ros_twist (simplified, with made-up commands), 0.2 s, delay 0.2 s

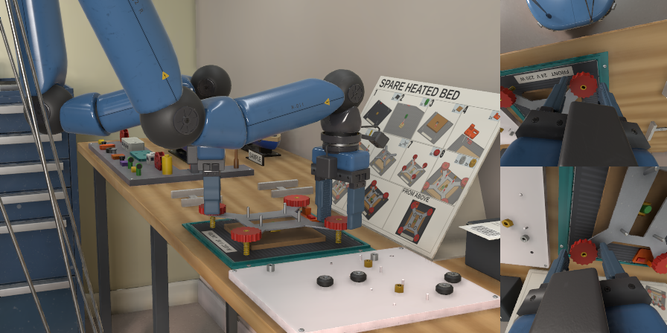R 540 -142 42, 0 1 -100, -34 94 1, 60. L 367 36 42, 0 0 -100, 36 93 0, 58. Base. Camera -97 -1289 405, 37 91 -20, 93 -38 0

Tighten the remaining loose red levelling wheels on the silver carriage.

right_twist: {linear: {x: 0.000, y: 0.000, z: 0.000}, angular: {x: 0.00, y: 0.00, z: 0.48}}
right_gripper: {position: 0.061}
left_twist: {linear: {x: 0.000, y: 0.000, z: 0.000}, angular: {x: 0.00, y: 0.00, z: 0.46}}
left_gripper: {position: 0.061}
cmd_vel: {linear: {x: 0.000, y: 0.000}, angular: {z: 0.00}}
